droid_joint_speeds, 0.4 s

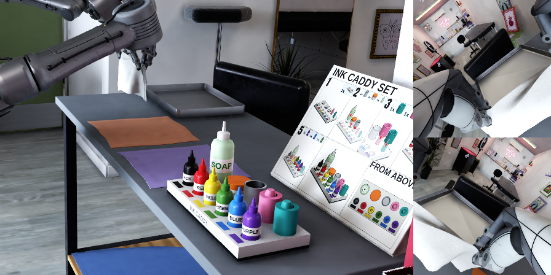R joints 109 35 -72 83 -112 90 -102, 656 46 155, 12 -1 -99, 98 -13 12, 0, tips 16 38 135, 26 54 136, 9 52 135, -11 47 60. L joints 110 76 -96 114 78 -52 56, 690 230 154, 11 -3 -99, -96 24 -12, 0, tips 17 -39 136, 27 -53 135, 8 -53 137, -11 -47 60. Torso joints 485. Base. Camera -294 -1547 525, 58 76 -31, 81 -59 6

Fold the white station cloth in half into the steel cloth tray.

[-0.04, 0.03, -0.04, -0.27, -0.13, -0.21, -0.25, 1.00, 0.000, 0.000, 0.000, 0.000, 0.000, 0.000, 0.000, 0.000, 0.000, 0.000, 0.000, 0.000, -0.05, -0.28, -0.02, -0.39, -0.08, 0.16, -0.04, 1.00, 0.000, 0.000, 0.000, 0.000, 0.000, 0.000, 0.000, 0.000, 0.000, 0.000, 0.000, 0.000, -0.002, 0.000, 0.000, 0.000]
